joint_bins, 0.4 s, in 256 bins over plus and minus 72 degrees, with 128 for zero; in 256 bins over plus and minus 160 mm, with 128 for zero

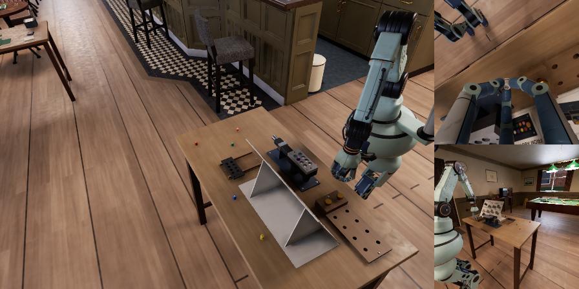R joints -29 22 122 -10 29 8, 347 201 81, 3 -1 -100, 86 51 2, 9, tips 0 -13 146, 12 7 146, -10 6 146. Torso joints 277. Base. Camera 1058 739 1003, -24 -70 -67, -92 39 -8

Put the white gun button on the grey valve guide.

140 111 135 129 133 88 0 128 130 127 126 127 127 130 127 126 128 128 128 128
